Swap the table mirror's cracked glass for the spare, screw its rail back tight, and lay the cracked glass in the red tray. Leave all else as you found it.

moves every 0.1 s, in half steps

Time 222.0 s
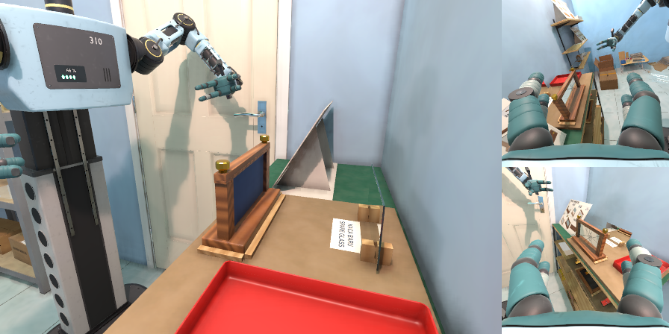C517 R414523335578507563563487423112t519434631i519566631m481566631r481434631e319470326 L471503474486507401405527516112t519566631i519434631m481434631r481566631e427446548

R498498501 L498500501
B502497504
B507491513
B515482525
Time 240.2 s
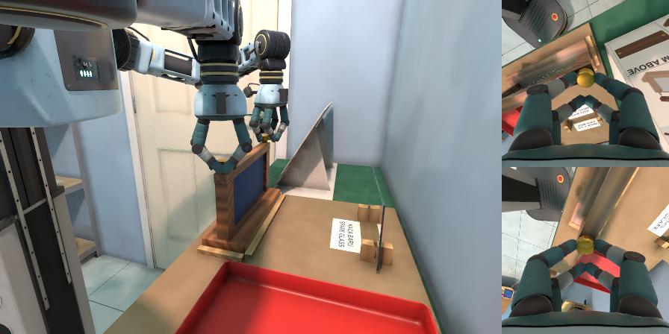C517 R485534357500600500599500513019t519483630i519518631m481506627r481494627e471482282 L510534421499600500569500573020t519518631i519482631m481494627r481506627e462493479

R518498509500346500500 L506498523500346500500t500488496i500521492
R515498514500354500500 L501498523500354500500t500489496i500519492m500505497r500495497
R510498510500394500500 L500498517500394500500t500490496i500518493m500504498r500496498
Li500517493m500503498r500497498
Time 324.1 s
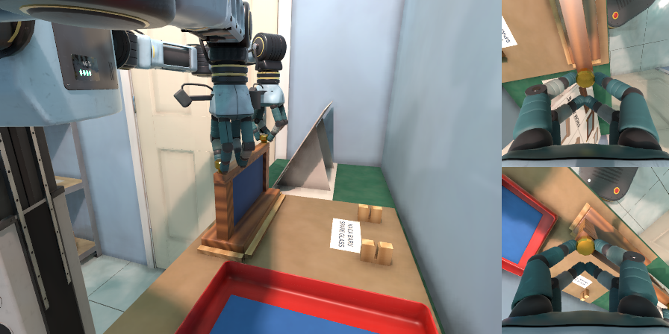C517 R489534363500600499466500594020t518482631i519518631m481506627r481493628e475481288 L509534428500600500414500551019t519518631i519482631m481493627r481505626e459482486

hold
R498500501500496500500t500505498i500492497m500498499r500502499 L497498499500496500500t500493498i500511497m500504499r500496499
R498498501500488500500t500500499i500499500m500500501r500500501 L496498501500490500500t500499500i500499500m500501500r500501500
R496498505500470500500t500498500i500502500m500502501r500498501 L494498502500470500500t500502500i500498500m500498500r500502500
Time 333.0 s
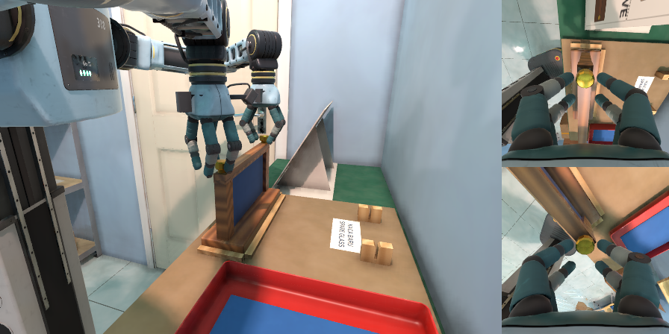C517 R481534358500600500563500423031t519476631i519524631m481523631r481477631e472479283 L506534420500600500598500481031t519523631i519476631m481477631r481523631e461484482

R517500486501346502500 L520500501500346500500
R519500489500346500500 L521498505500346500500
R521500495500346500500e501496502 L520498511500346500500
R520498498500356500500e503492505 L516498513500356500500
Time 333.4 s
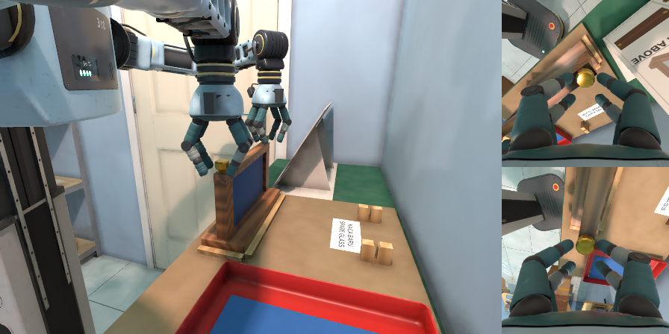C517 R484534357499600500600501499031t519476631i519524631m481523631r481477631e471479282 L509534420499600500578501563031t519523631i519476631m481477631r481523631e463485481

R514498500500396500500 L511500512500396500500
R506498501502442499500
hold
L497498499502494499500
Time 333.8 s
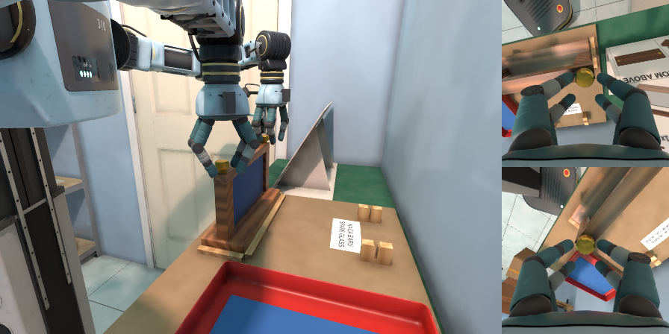C517 R486534357500600500594500534031t519476631i519524631m481523631r481477631e471478282 L510534422499600500551501586031t519523631i519476631m481477631r481523631e462486481

hold
hold
hold
Rt500504501i500496501m500495500r500504501 L497500499500502500500t500495500i500505500m500505500r500495500
R497500499500502500500
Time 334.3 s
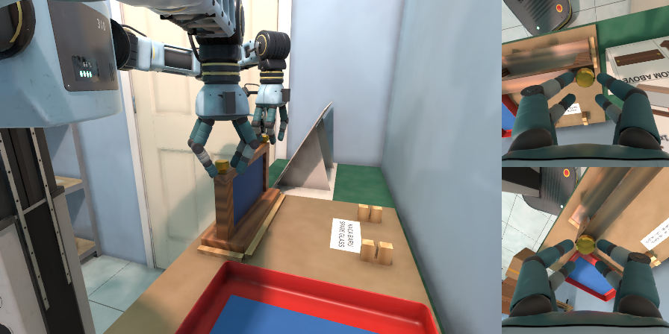C517 R486534357500600500594500534031t519476631i519524631m481523631r481477631e471478282 L510534422500600500551500586031t519523631i519476631m481477631r481523631e462486481

R497500499500506500500t500504500m500495500r500505500 L497498499500506500500t500495500i500505500m500505500r500495500
R497500499500508500500t500505500i500495500m500496500r500505500 L497498499500508500500t500496500i500505500m500504500r500495500
R496500498500516500500t500503499i500496499m500497499r500504499 L496498498500516500500t500495499i500507498m500506498r500493498
R494500499500526500500t500507497i500489496m500490496r500511496 L495498496500526500500t500491496i500515494m500513494r500486494
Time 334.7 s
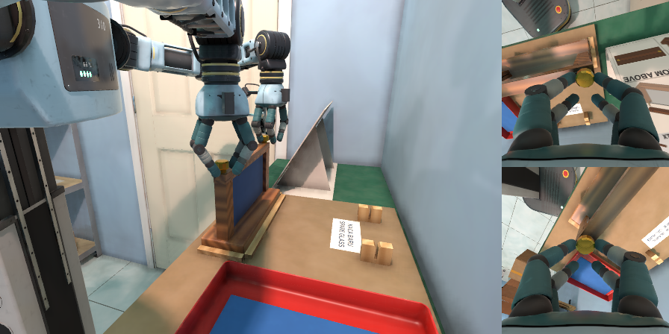C517 R486534357500600500595500531023t519481631i519520632m481518631r481482631e471478282 L510534422500600500554500584023t519519631i519480632m481483631r481517631e463486481

R492498498500548500500t500512495i500481493m500483493r500517493 L493498493500548500500t500487494i500522490m500519491r500482491
R487498499499570498500t500514495i500479491m500482492r500518492 L490498492500570500500i500521491m500515493r500485493e502492499
R481498501499602498500t500514495i500479491r500513494 L484498491500602500500t500486495i500522491m500510496r500490496e502492499
R478498503500626500500t500515495m500491496 L479498490500626500500r500492497e498492504
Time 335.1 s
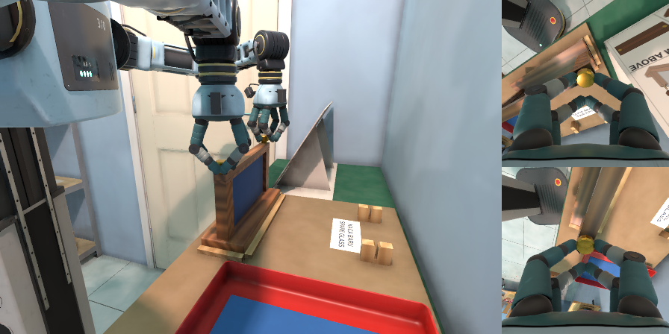C517 R484534357500600500600500495020t519482631i519518631m481506627r481494627e471478281 L509534420500600500580500560020t519517630i519482631m481494626r481506626e463485481

R477498509500642500500 L475498493500642500500e498492504
R479498512500648500500 L473498496500648500500
R481498515500652500500 L475498503500650500500
R485498520500652500500 L476498507500652500500
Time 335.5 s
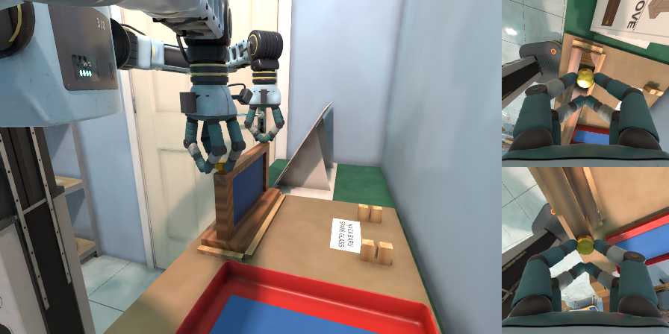C517 R481534358500600500564500423020t519482631i519518631m481506627r481494627e472479283 L505534419500600500598500481020t519518630i519482631m481494627r481506627e462484482

R490498521500652500500 L477498513500652500500
R494500523500652500500t500514495i500481492m500493497r500507497 L480498516500652500500
R499500523499652498500e514496524 L485498520500652500500
R503500522499652498500 L489498522500650500500
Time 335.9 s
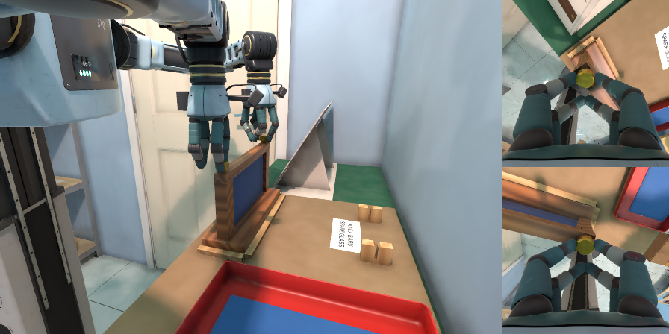C517 R480534362500600500483500401020t519482631i519518631m481506627r481494627e474480286 L502534422500600500549500413020t519518631i519482631m481494627r481506627e459484485

R509498520499652498500t500513495i500482493r500507497 L494498523500650500500
R514498517500652500500m500494497 L497498524502650499500
R516498513502652499500r500506497 L504498524502652499500e489490512
R518500509502652499500t500512496 L508498522502652499500
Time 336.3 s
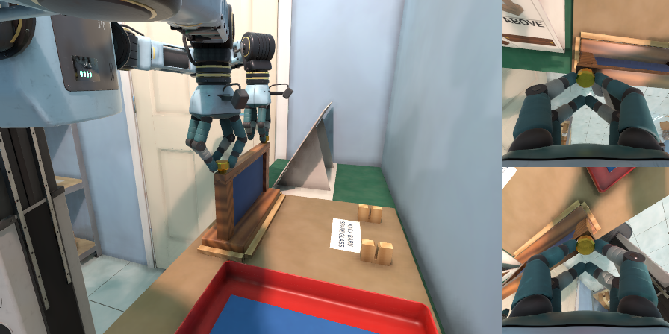C517 R482534365500600500420500440020t519482631i519518631m481506627r481494627e475480289 L502534425500600500476500403020t519518631i519482631m481494627r481506627e457483488

R519500504499652498500 L512498518500652500500
R520498498500652500500 L516498516500650500500
R520498494500650500500 L520498511500650500500
R518498488500652500500 L521498505502652499500
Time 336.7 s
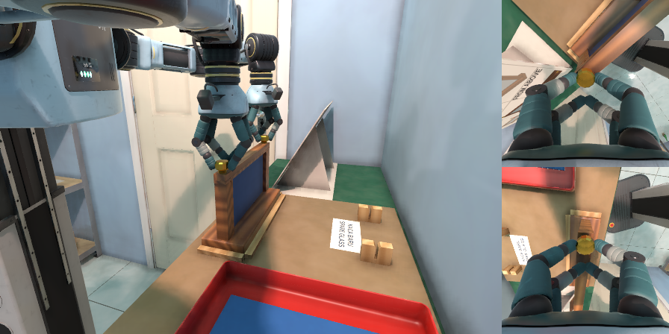C517 R486534366500600500403500523020t519482631i519518631m481506627r481494627e476481290 L504534428500600500411500455020t519518631i519482631m481494627r481506627e456483488

R516500484499652498500 L522498500502652499500
R512500482499644498500e494498487 L519498496500644500500
R507500485500604500500i500483494m500495498r500505498e495496493 L514498495500604500500
hold
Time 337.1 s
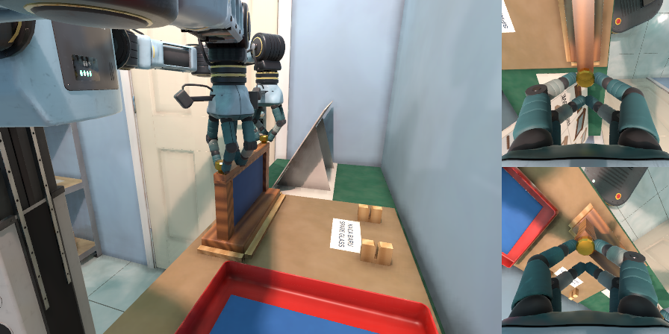C517 R489534363500600500458500591020t518482631i519518631m481506627r481494627e475481288 L508534428500600500410500543019t519518631i519482631m481494627r481506627e458482486

Rt500511496
Ri500484494m500496498r500504498
hold
Rt501510496i499485494
R498498501t500505498i500492497m500498499r500502499 Lt500493498i500511496m500504498r500496498
R498496501t500500501i500499500m500499500r500501500 Lt500499500i500499500m500499500r500499500
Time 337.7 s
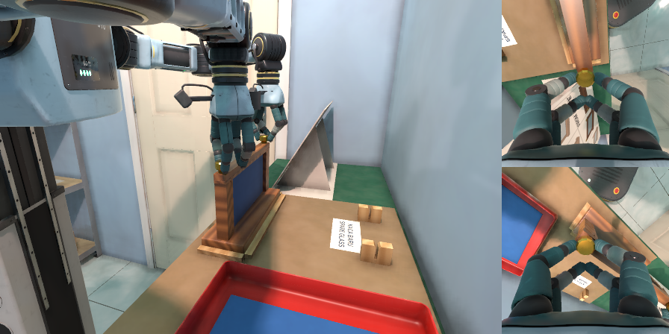C517 R489534363500600500466500594020t518482631i519519631m481506627r481493627e475480288 L509534428500600500414500550020t519518631i519482631m481494627r481506627e458482486

R497480499t500498500i500502500m500502500r500498500 L497482499t500502500i500498500m500498500r500502500
R499454498499500498500t500496500i500504500m500504500r500496500 L497456499t500504500i500496500m500496500r500504500
R507436485497488492500t500490500i500511500m500515502r500485502 L498432504497488492500t500511500i500490500m500486502r500515502
R522430465495468479500t500477499i500522499m500529503r500472503 L498422511491466480500t499524500i500478500m500472504r500529504
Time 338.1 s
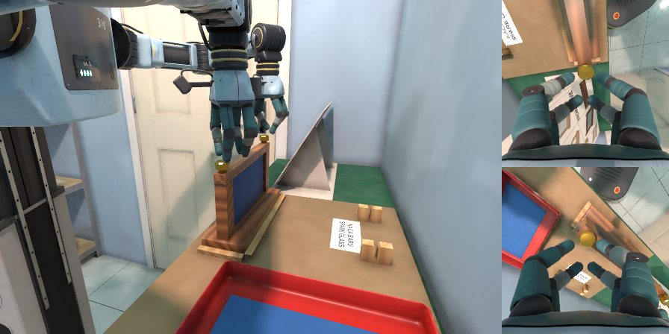C517 R490527362502600499463501593034t518475631i519525631m481514629r481486629e475478288 L509527428502600499412502548034t519525631i519475631m481486628r481514628e458480486

R540440441491444465500t500479500i500521500m500530503r500470503 L498428518485444467500i500479500m500470504r500530504
R554454424488428455500i500515500m500524502r500477502 L498442521479426459500t500514500i500485500m500477502r500524502
R564466413487418449500t501495500r500487500 L497454524476418454500m500486500
R568474408485414447500i500502500 L497462524474414452500m500493500
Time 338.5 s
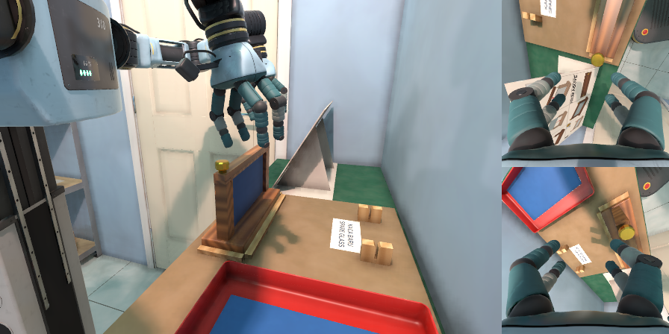C517 R499520350527596500432519571069t518457631i519543631m481541631r481460631e468474278 L509517432527596493404528507069t519543631i519458631m481460631r481541631e450478494

R563478411485418450500r500497500 L499466523476420454500r500503500
R552482423487430456500r500498500 L500472517480432460500r500502500
R536488446489450466500m500501500 L499480513485452471500e476494514
R520492469494472480500 L499488506491472484500
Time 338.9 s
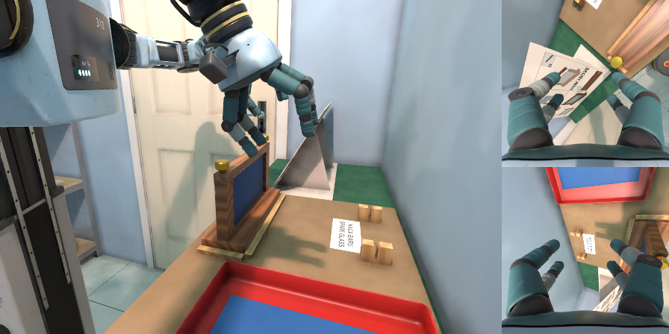C517 R507517339546588507418540541070t519457631i519543631m481542631r481458631e454475264 L510513435548588497415545472070t519543631i519457631m481457631r481542631e442478499

hold
hold
L498500501
hold
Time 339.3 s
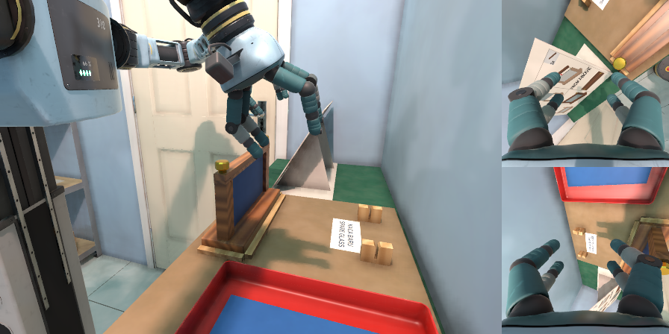C517 R509516337549587508418543536070t519457631i519543631m481542631r481457631e451475263 L510513435550586498418547466070t519543631i519457631m481457631r481543631e441477499

hold
hold
hold
hold
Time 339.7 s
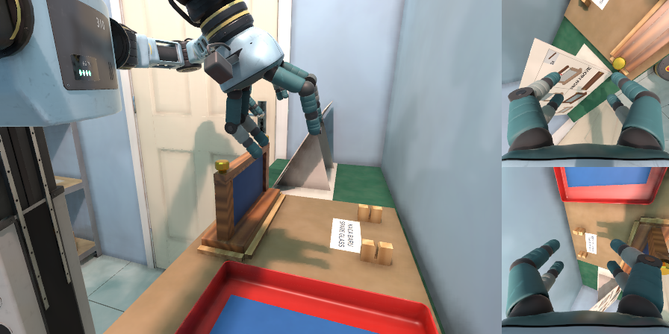C517 R509516337549587508418543537070t519457631i519543631m481542631r481457631e451475263 L510513435550586498418547466070t519543631i519457631m481457631r481543631e441477499

hold
hold
hold
hold
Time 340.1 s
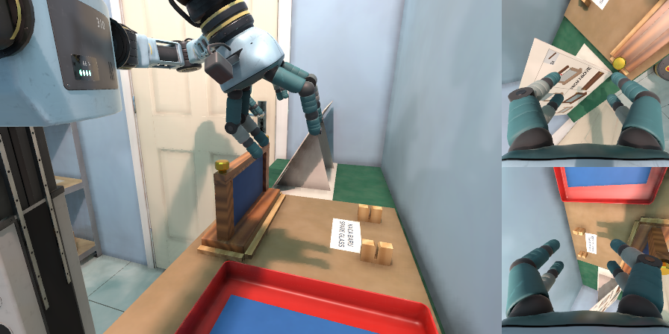C517 R509516337549587508418543537070t519457631i519543631m481542631r481457631e451475263 L510513435550586498418547466070t519543631i519457631m481457631r481543631e441477499

done
